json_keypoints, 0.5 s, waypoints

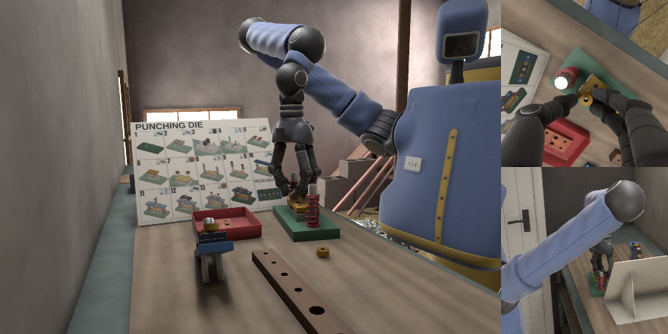R 563 -69 93, 0 0 -100, -29 96 0, 21, tips 0 -23 177, 15 23 178, -15 20 177. Camera 1019 637 281, -43 -89 -15, -90 44 -3
{"arm": {"points": [562.7, -69.4, 213.3, 568.8, -88.6, 93.2, 556.6, -49.0, 93.3], "thumb": [0.0, -22.8, 176.6], "index": [15.2, 22.7, 178.0], "middle": [-15.2, 19.8, 177.2]}}

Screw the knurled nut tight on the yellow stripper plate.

{"arm": {"points": [564.7, -67.3, 213.6, 583.3, -72.3, 93.6, 546.0, -61.0, 93.6], "thumb": [0.0, -20.6, 176.5], "index": [15.2, 19.0, 177.9], "middle": [-15.2, 19.5, 177.9]}}
